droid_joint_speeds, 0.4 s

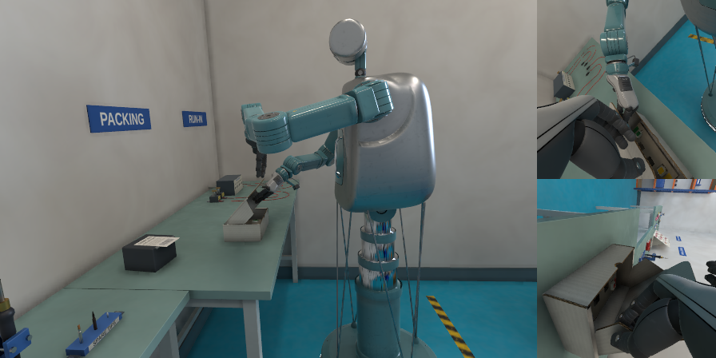R joints 27 43 -57 117 14 -33 -34, 466 -93 104, 80 0 -60, 2 100 2, 0, tips 14 34 124, 20 47 124, 4 48 125. L joints 80 29 -73 107 83 -78 -16, 420 49 238, 6 22 -97, -1 98 22, 24, tips 15 -27 124, 21 -66 125, 4 -66 125. Torso joints 341. Base. Camera 212 1194 421, 15 -97 -17, -99 -14 -6

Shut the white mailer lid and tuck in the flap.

[0.00, 0.00, 0.00, 0.00, 0.00, 0.00, 0.00, 1.00, 0.000, 0.000, 0.000, 0.000, 0.000, 0.000, 0.000, 0.000, 0.000, -0.04, -0.26, -0.10, -0.22, -0.07, -0.02, 0.09, 0.75, 0.000, 0.000, 0.000, 0.000, 0.000, 0.000, 0.000, 0.000, 0.000, 0.000, 0.000, 0.000, 0.000]
